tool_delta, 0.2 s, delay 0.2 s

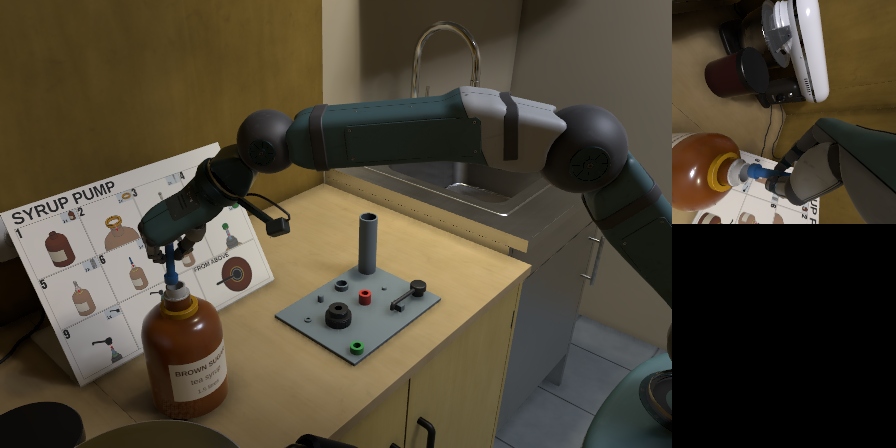R -230 437 714, -28 82 49, -86 0 -50, 1, tips 18 35 124, 16 57 126, 6 45 62. Camera 1500, 0 48 88, 100 0 0

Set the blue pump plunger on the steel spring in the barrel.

R502498506504502494499t500512496i502486495m500500500
